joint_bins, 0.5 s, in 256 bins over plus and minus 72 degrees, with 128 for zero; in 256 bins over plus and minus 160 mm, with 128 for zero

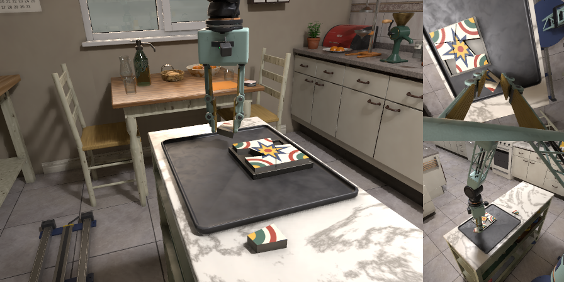R joints -16 43 115 2 23 -50, 694 191 80, -1 1 -100, -90 43 1, 45. Torso joints 220. Camera 435 -531 365, 27 88 -40, 95 -31 -4

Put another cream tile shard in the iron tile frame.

141 129 127 129 128 57 58 128
